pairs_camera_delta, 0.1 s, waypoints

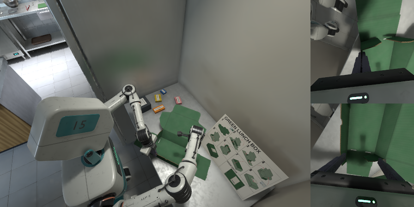R 220 322 968, 1 67 74, 46 -66 59, 128. L -1 345 1011, 26 65 71, 46 -73 50, 2. Base. Camera 1066, -4 -62 -78

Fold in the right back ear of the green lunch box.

R: position x=-3 y=+14 z=-1 rotation rx=-0.1 ry=+0.2 rz=+0.0 | L: position x=+0 y=+8 z=+12 rotation rx=+0.1 ry=-1.0 rz=+0.6 grip=-2 | base forward=+0 left=+0 turn_left=+0.0
